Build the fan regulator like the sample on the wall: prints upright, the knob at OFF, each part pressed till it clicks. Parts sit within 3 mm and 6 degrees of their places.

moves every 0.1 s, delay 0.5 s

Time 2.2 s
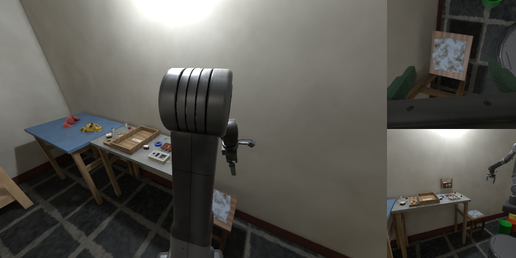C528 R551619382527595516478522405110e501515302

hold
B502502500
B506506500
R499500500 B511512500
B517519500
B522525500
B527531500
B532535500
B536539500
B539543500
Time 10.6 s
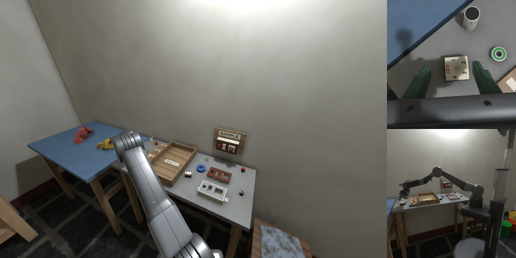C528 R378661464475585546588500548063e435578361

R501509500
R501506499
R501503499500500501469
R501501499
R501500499
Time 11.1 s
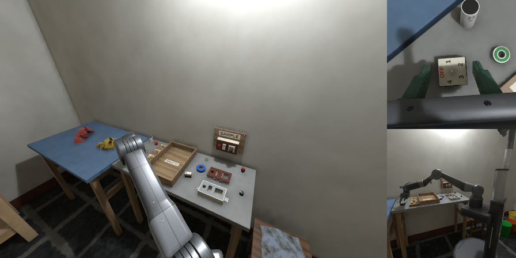C528 R379669466475585546588500548063e434584363

hold
hold
hold
hold
hold
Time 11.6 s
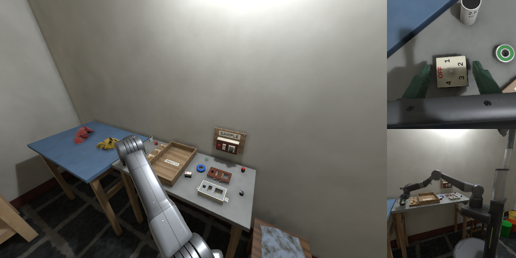C528 R379672467474585546588501548063e434586364

hold
R501487499
R502474498
R511462494498503500500
R521458489495508499500
R532462483493512499500
R540473478492515499500
R544483477492517498500
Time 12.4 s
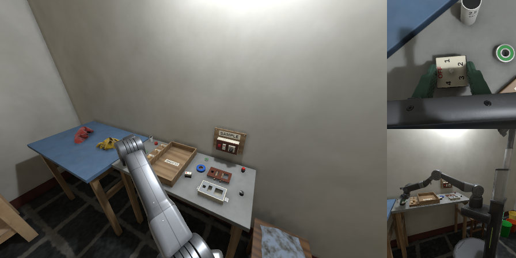C528 R379668466474585546588501548044e435582363

R545490476492517498500
R545496476493518498500
R545499475493518498500
R545500475494518498500
R545500476495518498500
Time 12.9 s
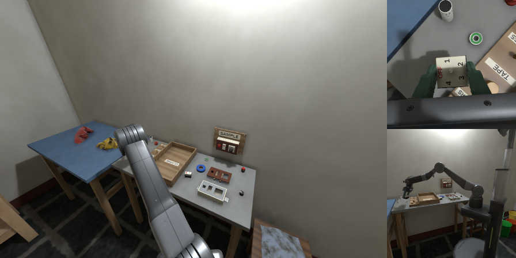C528 R394651459484590541596504529044e443562357

R544500476495518498500
R545500475496519497500
R545500475496519497500
R544500475497518497500
R544500476497519497500
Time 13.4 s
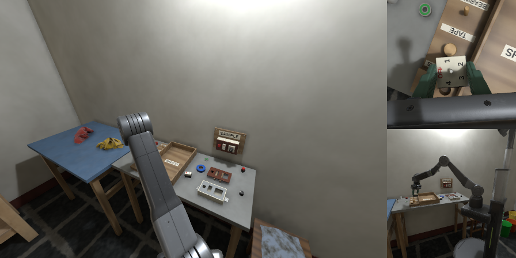C528 R418649446499594533600503496044e452549351

R543499476498519497500
R543499475499518497500
R543499475499518497500
R542499476499519497500
R542499476499519497500
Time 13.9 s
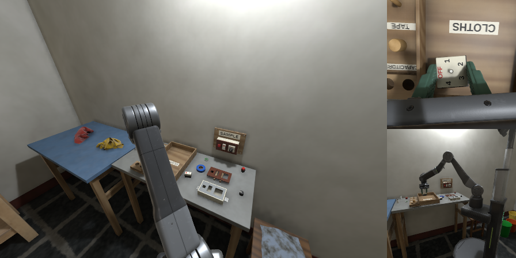C528 R442649433513596524592497461044e461541346

R541499476500518496500
R540499476500518496500
R540499476500518496500
R540499476501519496500
R539499476501519496500
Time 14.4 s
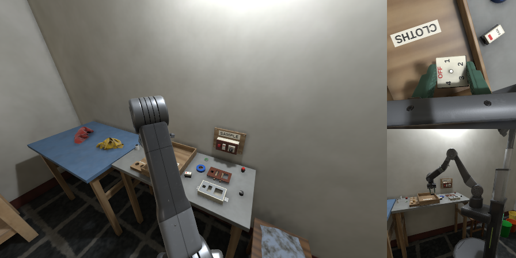C528 R465649420525596515572492431044e469534342

R538499477501518496500
R537499477502518495500
R537499477502518495500
R536498478502518496500
R536498478502518495500
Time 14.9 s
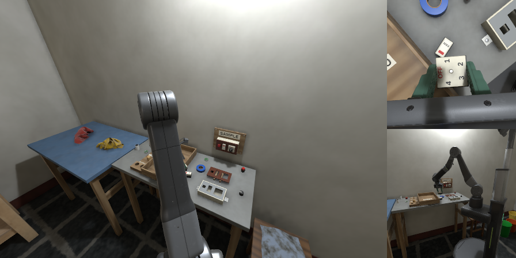C528 R487649407535593505543489411044e477530339

R535499478502518495500
R534501478502518495500
R534503478503517495500
R533505479503517495500
R532508479503518495500
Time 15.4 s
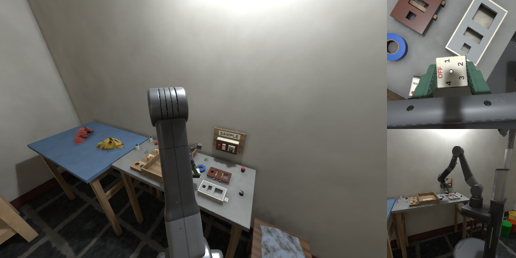C528 R508649395543590495509490401044e484528337

R530512480503517495500
R523516484502513496500
R515518490502509497500
R508516495
R502512498
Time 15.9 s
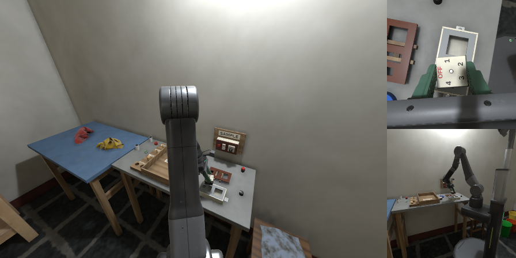C528 R526651384547587484474496403044e492528339

R500506498
R499502499
hold
hold
hold
